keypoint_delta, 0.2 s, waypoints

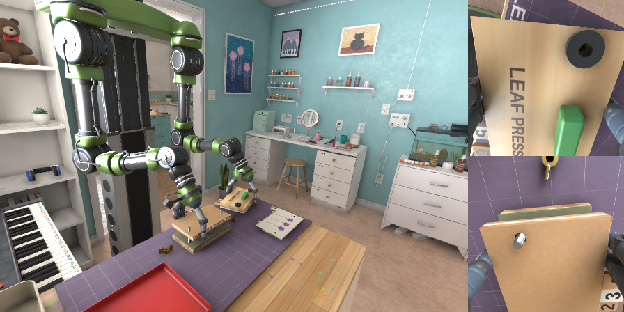R -123 444 633, 3 100 3, -75 0 66, 103, tips 0 -59 146, 12 61 147, -12 61 147. L 54 476 906, -2 100 -2, 91 1 -42, 104, tips 0 61 146, 12 -60 147, -12 -60 147. Base. Camera 1370, 1 30 96, 100 -4 0

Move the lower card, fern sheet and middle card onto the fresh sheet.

R500476500489499509511499490t500530500i500474501m500474501 L500499500487500506513501494t500471501i500527501m500527501 B500500500
